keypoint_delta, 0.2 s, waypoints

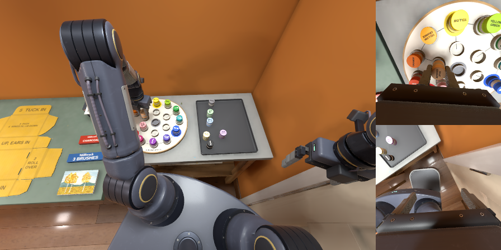R 321 416 114, 0 100 0, 93 0 -38, 110. L -231 661 485, 0 100 0, 98 0 -22, 31. Base. Head 22 58. Camera 729, 0 85 53, 100 0 0

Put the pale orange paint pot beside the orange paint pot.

R500500500500500500500500500 L500500500471500506531500493 B500500500 E500500
